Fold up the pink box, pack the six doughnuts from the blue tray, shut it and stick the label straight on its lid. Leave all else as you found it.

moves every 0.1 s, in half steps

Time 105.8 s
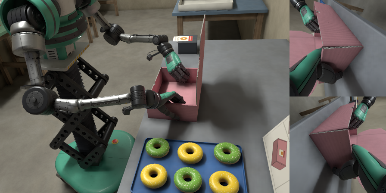C535 R517656439561578489525494597010t516536624i521561625m504562624r488562622l473562609e401615419 L531659509563577492516496599010t514466624i521441625m504440625r487438621l473439609e443623588

Rt500492500i500506500m500506500r500506500l500508500 Lt500507499i500493500m500494500r500494500l500492500
Rt499486501i500512501m500512501r500510500l500510500 Lt501514499i500488500m500488500r500489501l500490500
Rt499486501m500511501r500510500l500511500 Lt501517500i500484500m500484500r500484501l500487500
Rm500506500l500508500 Lt501513501i500486501m500487501l500487500
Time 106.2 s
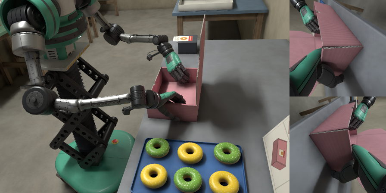C535 R517656439561578489525494597034t515524625i521572625m504573625r488572622l473573610e400615419 L531659509563577492516496599035t515478624i521429625m504428625r487426622l473428609e443623588

Ri500503500m500502500 Lr500494500l499491500
Rt500498500 Lt500503500i500497500
hold
Ll500499500
R500500500 L502500501499502502500
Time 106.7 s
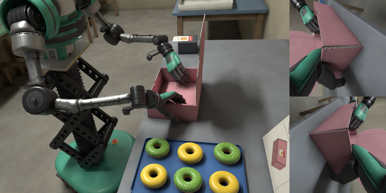C535 R517656439561578489525494597040t515519625i521575626m504575625r488575622l473577610e400615419 L531659509563577492516497599050t515486624i521421625m504421626r487420622l472418609e443623588

R497482497503498505500 L500480503494504510500
R494460495508496515500 L500454506489508522500
R487436491513496525500 L495430509486508531500
R480426490516498530500 L490422515490506536500
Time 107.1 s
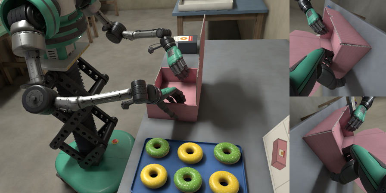C535 R515649439554584494523492597041t515519625i521575626m504575625r488575622l473577610e403612416 L530651509552584485520505598050t515486624i521421625m504421626r487420622l472418609e447621589

R475422489518500531500 L483420520493504542500
R471420488519500533500 L479418527494502543500
R468418488519504533500 L478420540493500542500
R464414487516510533500 L481426558490496539500
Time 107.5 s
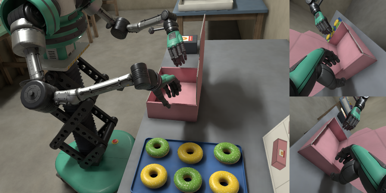C535 R508633436534594505527485595041t515519625i521575626m504575625r488575622l473577610e407605411 L525635514527594479518516597050t515486624i521421625m504421626r487420622l472418609e454616591

R460410488512520529500 L487442584484490531500
R457408486504528525500 L493460608479486524500
R455408487500532521500 L494472622476482519500e457508555
R457410486497534519500 L497474625477482517500
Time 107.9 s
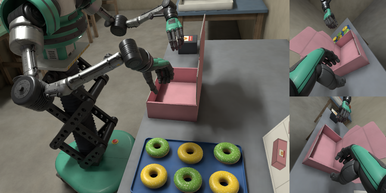C535 R499615433518598505545487588041t515519625i521575626m504575625r488575622l473577610e404597405 L523625533513594468506532595050t515486624i521421625m504421626r487420622l472418609e449615601

R457412486497536519500 L498476623477482514500
R458414484497534519500 L498478621477482514500
R459420486498532517500 L497482612478482516500
R465432488500528516500 L497484594482486514500
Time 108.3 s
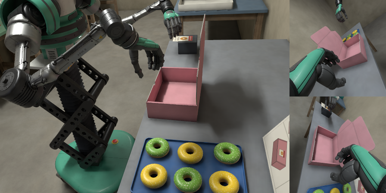C535 R490597430506600500566496575041t515519625i521575626m504575625r488575622l473577610e400588399 L522620557509588454490547588050t515486624i521421625m504421626r487420622l472418609e441616610

R480460493499516510500 L498492557491492508500
hold
L502502501
L501502498
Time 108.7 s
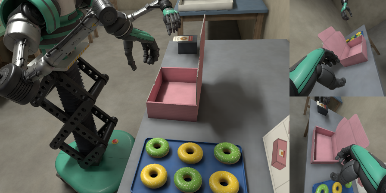C535 R488592429502600499571499570041t515519625i521575626m504575625r488575622l473577610e400585398 L522618564508587451486550585050t515486624i521421625m504421626r487420622l472418609e440615612

L500502500500500500500
hold
hold
R497500500 L497502500
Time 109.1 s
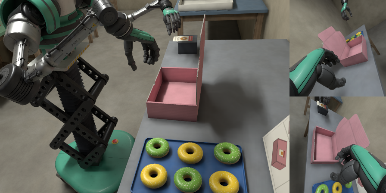C535 R488592429502600499571499571041t515519625i521575626m504575625r488575622l473577610e400585398 L522618564508586451486550585050t515486624i521421625m504421626r487420622l472418609e440615612

L497502500
hold
hold
R499502502
Rt500496500i499505501m500495498r500499499
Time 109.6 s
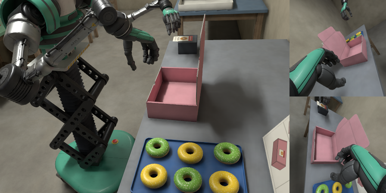C535 R487592429502600499571499571041t515519625i521575626m504575625r488575622l473577610e400585398 L521618564508587451486550585050t515486624i521421625m504421626r487420622l472418609e439615612

Rt500486501i497516501m501479485r500485492l501493499
Rt500476500i495522500m501473469r501468473l504473489
Rt500474498i495522498m502477456r502469455l507462467
Rt500482497i497515497m501489470r502483459l504473457
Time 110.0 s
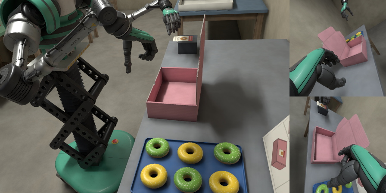C535 R487592429502600499571499571064t515493624i516601625m505544585r489540584l479542587e400585398 L521618564508587451486550585050t515486624i521421625m504421626r487420622l472418609e439615612

Rm501497483r501497477l502490467
Rm500500494r500500492
hold
Rr500500498l500500498
Rr500500498l500500498
hold
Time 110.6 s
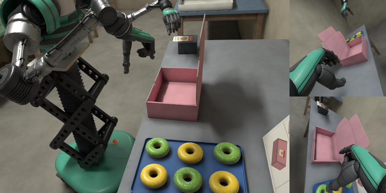C535 R487592429502600499571499571071t515488623i515605624m506544575r490539568l479538562e400585398 L521618564508587451486550585050t515486624i521421625m504421626r487420622l472418609e439615612

Rr500500498l500500498
Rr500501499 B505500499
Rr500501499 B513501496
B523502493
B530503491
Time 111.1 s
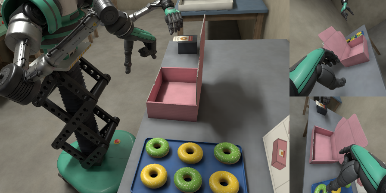C535 R490591428502600499572499570072t515488623i515605624m506544575r490540566l478538560e403585397 L525618562508586450487550585050t515486624i521421625m504421626r487420622l472418609e445615611

B536503489
L503504500 B539502488
B538502488
B534502490
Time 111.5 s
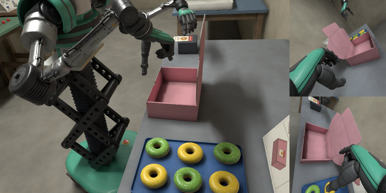C535 R503592423502600499574499568072t515488623i515605624m506544575r490540566l478538560e414585395 L543618556506586450489550586050t515486624i521421625m504421626r487420622l472418609e462615607

B529502491
B521502494
B511501496
hold
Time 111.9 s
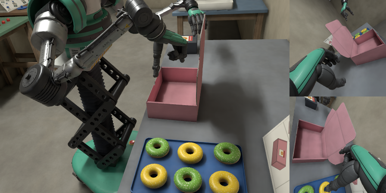C535 R511592420501600499575499566072t515488623i515605624m506544575r490540566l478538560e421585394 L553619552505587450491550586050t515486624i521421625m504421626r487420622l472418609e473615605

hold
hold
hold
hold
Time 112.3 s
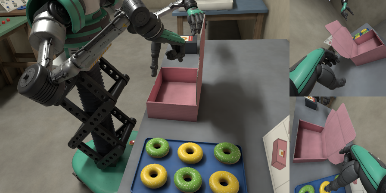C535 R509591420502600499575499566072t515488623i515605624m506544575r490540566l478538560e421585394 L552618552505587450491550586050t515486624i521421625m504421626r487420622l472418609e473615605

hold
hold
hold
hold
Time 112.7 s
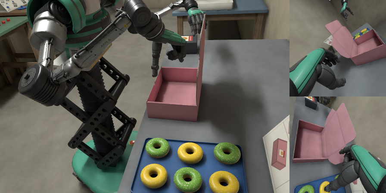C535 R510592420502600499575499566072t515488623i515605624m506544575r490540566l478538560e421585394 L552618552505587450491550586050t515486624i521421625m504421626r487420622l472418609e473615605

hold
hold
hold
hold
hold
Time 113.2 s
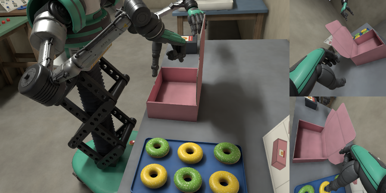C535 R510592420502600499575499566072t515488623i515605624m506544575r490540566l478538560e421585394 L552618552505587450491550586050t515486624i521421625m504421626r487420622l472418609e473615605

hold
hold
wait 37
R496532483500510500500t501507502i500494502
R492562466500520500500t501513502i500488502
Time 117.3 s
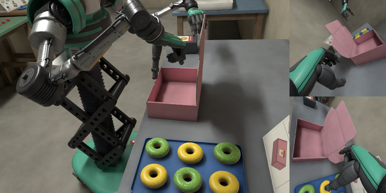C535 R509595418502600499578499563066t515491624i515602625m506544575r490540566l478538560e419585394 L552618552505586450491550586050t515486624i521421625m504421626r487420622l472418609e473615605

R488588453502528501500t501516501
R487594448502532501500t500512500i500489500
R487602446499534502500t500509499i500491499
R487602446499534502500t500511500i500491500
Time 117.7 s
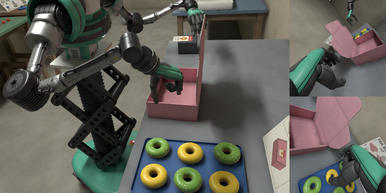C535 R507614407501600500590500544042t516508624i515586626m506544575r490540566l478538560e407590396 L552618552505586450491550586050t515486624i521421625m504421626r487420622l472418609e473615605

R487600446500534500500t500513500i500490500
R487598446500532500500t500501500i500499500
R488590450499530502500t500509499i500490499m500500498r500500499l500501498
R490578457499526502500t500499500i500498500m500500499r500500499l500501499
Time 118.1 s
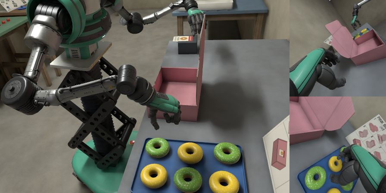C535 R504633397500600500597500523028t515517624i515577625m506544574r490540566l478539559e400597401 L552618552505586450491550586050t515486624i521421625m504421626r487420622l472418609e473615605

R496548475500516500500t500503500i500495500r500500501
R498520490t500506499i500492499r500501500l501500500
Rt501521496i502478495m500500497r500500498l501500498
Rt500501500i500498500m500500501r500500499l501500500
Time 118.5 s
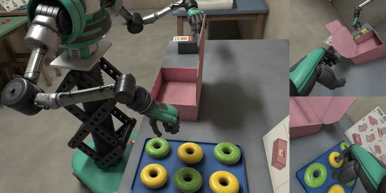C535 R504637394500600501598500519009t516529622i516563623m506543572r490540565l479539558e399599402 L552618552505587450491550586050t515486624i521421625m504421626r487420622l472418609e473615605

Rt499494501i499507501r500500501
R499520510t499489502
R499554526r500500501
R498580533
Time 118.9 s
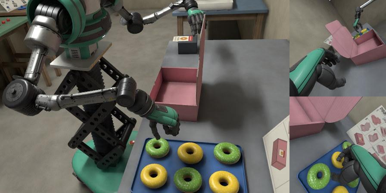C535 R504644398500600501598500519025t515519624i515574625m506543574r490540566l479539559e398600404 L552618552505587450491550586050t515486624i521421625m504421626r487420622l472418609e473615605

R496582529
R498570517
R499558507
R500540503
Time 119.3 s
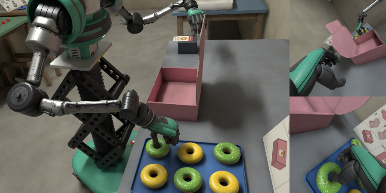C535 R503657401500600501598500519025t515519624i515574625m506543575r490540566l479539559e398605407 L552618552505587450491550586050t515486624i521421625m504421626r487420622l472418609e473615605

hold
R500506500
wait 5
R498502499
hold
hold
hold
Rt500506500i500495500
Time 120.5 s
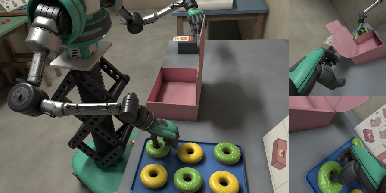C535 R503658401500600500598500519025t515519624i515574625m506543575r490540566l479539559e398606408 L552618552505587450491550586050t515486624i521421625m504421626r487420622l472418609e473615605

Rt500512500i500490500
Rt500512500i500489500
Ri500492500
Rt500503499i500497499m500500499r500500499
Rt501508497i501493497m500500497r500500497l500500498
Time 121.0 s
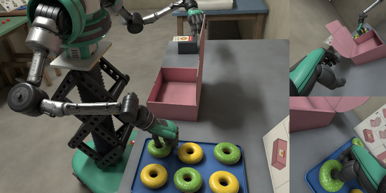C535 R503658401500600500598500519013t515527625i515566625m506543574r490540566l479539559e398606408 L552618552505587450491550586050t515486624i521421625m504421626r487420622l472418609e473615605

Rt501511497i502490497
Rt501510497m500500497r500500497l500500497
Rt501511497i501490497m500500497r500500497
Rm500500497r500500497l501501498
